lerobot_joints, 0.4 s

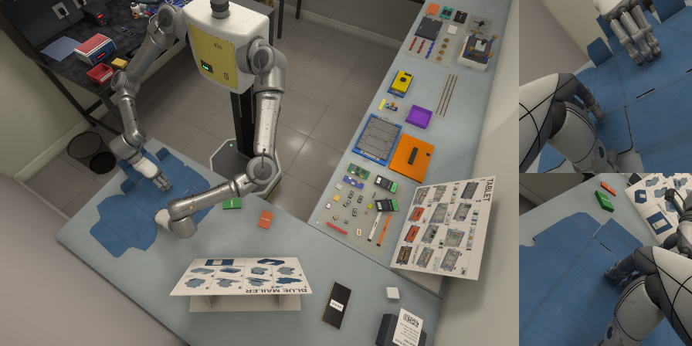R joints 38 35 -54 100 71 -59 -34, 563 -52 16, 2 4 -100, 4 100 4, 104, tips 9 -12 132, 25 111 135, 7 112 135, -11 113 131. L joints 46 35 -48 70 98 -56 -62, 683 126 11, 3 -20 -98, -14 97 -20, 29, tips 14 -18 123, 17 -80 123, 7 -47 80, -11 -44 71. Torso joints 808. Base. Camera 754 657 1092, -40 -28 -87, -57 82 0
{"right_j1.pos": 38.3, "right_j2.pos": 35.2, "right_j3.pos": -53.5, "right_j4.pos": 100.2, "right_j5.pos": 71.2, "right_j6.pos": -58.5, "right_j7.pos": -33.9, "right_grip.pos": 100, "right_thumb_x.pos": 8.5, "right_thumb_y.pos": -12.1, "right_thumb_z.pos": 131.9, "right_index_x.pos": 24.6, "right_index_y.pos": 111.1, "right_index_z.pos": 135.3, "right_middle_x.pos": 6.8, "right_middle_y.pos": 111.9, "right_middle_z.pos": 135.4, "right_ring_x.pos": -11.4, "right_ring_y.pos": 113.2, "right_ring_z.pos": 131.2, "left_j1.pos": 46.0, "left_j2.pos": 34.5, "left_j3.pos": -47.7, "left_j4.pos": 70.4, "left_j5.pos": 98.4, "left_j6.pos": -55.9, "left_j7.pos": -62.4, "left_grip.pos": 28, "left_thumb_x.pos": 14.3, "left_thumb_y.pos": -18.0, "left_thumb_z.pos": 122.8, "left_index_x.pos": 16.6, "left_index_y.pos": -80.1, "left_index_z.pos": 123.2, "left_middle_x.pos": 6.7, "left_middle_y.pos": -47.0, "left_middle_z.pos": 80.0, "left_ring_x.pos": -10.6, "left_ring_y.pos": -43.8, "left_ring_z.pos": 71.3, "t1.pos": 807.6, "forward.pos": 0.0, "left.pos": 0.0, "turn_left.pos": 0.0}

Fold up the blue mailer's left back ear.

{"right_j1.pos": 38.4, "right_j2.pos": 34.2, "right_j3.pos": -54.5, "right_j4.pos": 97.8, "right_j5.pos": 71.2, "right_j6.pos": -58.6, "right_j7.pos": -34.8, "right_grip.pos": 89, "right_thumb_x.pos": 9.4, "right_thumb_y.pos": -4.9, "right_thumb_z.pos": 134.0, "right_index_x.pos": 24.7, "right_index_y.pos": 113.3, "right_index_z.pos": 134.2, "right_middle_x.pos": 4.0, "right_middle_y.pos": 116.4, "right_middle_z.pos": 136.5, "right_ring_x.pos": -11.4, "right_ring_y.pos": 113.6, "right_ring_z.pos": 131.4, "left_j1.pos": 47.4, "left_j2.pos": 36.1, "left_j3.pos": -47.7, "left_j4.pos": 75.3, "left_j5.pos": 97.2, "left_j6.pos": -56.2, "left_j7.pos": -56.8, "left_grip.pos": 14, "left_thumb_x.pos": 15.3, "left_thumb_y.pos": -23.3, "left_thumb_z.pos": 121.6, "left_index_x.pos": 16.3, "left_index_y.pos": -80.2, "left_index_z.pos": 123.2, "left_middle_x.pos": 6.7, "left_middle_y.pos": -47.0, "left_middle_z.pos": 80.1, "left_ring_x.pos": -10.6, "left_ring_y.pos": -43.8, "left_ring_z.pos": 71.4, "t1.pos": 806.4, "forward.pos": 0.0, "left.pos": 0.0, "turn_left.pos": 0.0}
